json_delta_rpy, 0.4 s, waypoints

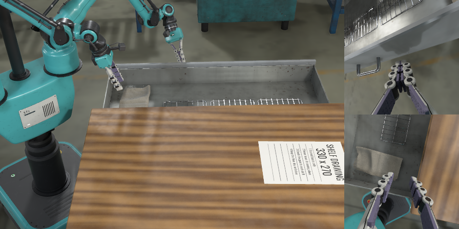R 368 256 235, 13 29 -95, 77 -63 -9, 41. L 240 698 74, 63 -15 -77, -59 -73 -34, 0. Camera 1751 -562 1356, -61 48 -63, 64 77 -3

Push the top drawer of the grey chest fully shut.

{"right": {"position": {"x": -0.2, "y": 0.2, "z": 0.0}}, "left": {"position": {"x": 47.2, "y": -38.2, "z": -3.1}, "rotation": {"roll": 0.0, "pitch": 0.0, "yaw": -0.1}}}
